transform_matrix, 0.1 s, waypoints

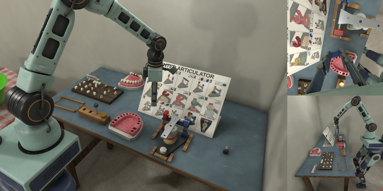R 476 -218 1009, -1 -1 -100, -89 -45 1, 30. Base. Camera -273 -560 1586, 73 39 -56, 47 -88 1
matrix: 0.453 -0.892 -0.005 0.476 -0.891 -0.453 -0.013 -0.218 0.009 0.011 -1.000 1.009; gripper: 0.030
base: 0.000 0.000 0.000

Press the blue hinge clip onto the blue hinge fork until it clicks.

matrix: 0.388 -0.922 -0.005 0.476 -0.922 -0.388 -0.021 -0.246 0.017 0.013 -1.000 1.011; gripper: 0.021
